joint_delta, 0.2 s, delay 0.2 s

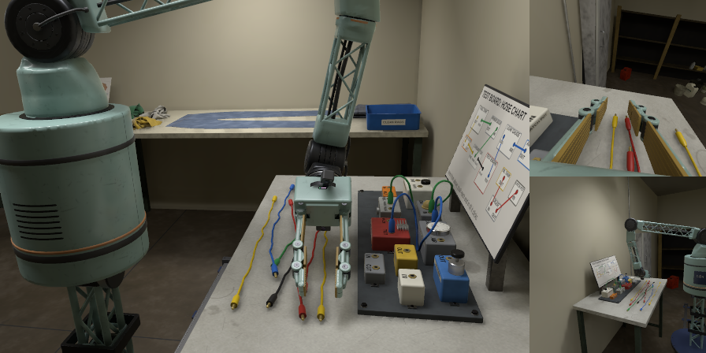R joints 77 74 120 -85 63 14, -149 -563 55, -91 -2 -42, -2 100 0, 52. Torso joints 348. Base. Camera -886 -612 501, 93 18 -31, 17 -98 -5

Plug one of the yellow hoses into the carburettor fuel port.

R499503498499498501470 B500500500
